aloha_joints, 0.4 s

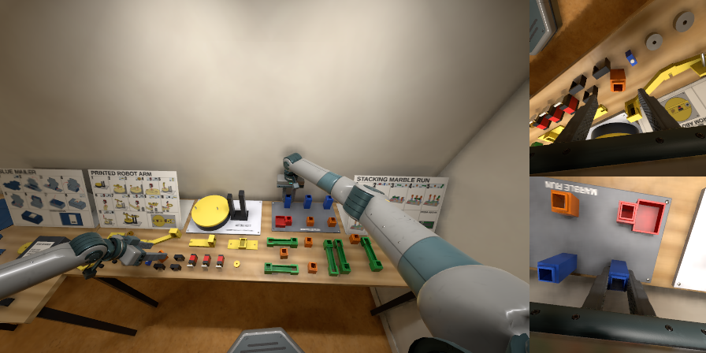R joints 59 15 -68 52 59 -81 39, 734 -166 66, 0 0 -100, 10 100 0, 31. L joints 25 75 -61 111 58 -39 9, 485 427 81, 35 -23 -91, 54 84 0, 77. Torso joints 884. Base. Camera 138 -3 813, 72 -5 -69, -6 -100 0
[0.436, 1.313, -1.072, 1.943, 1.006, -0.675, 0.149, 0.60, 1.036, 0.269, -1.191, 0.904, 1.030, -1.414, 0.675, 0.24, 0.884, 0.000, 0.000, 0.000]

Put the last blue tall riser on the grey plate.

[0.436, 1.313, -1.072, 1.943, 1.007, -0.675, 0.149, 0.60, 1.035, 0.267, -1.192, 0.901, 1.030, -1.414, 0.674, 0.35, 0.884, 0.000, 0.000, 0.000]
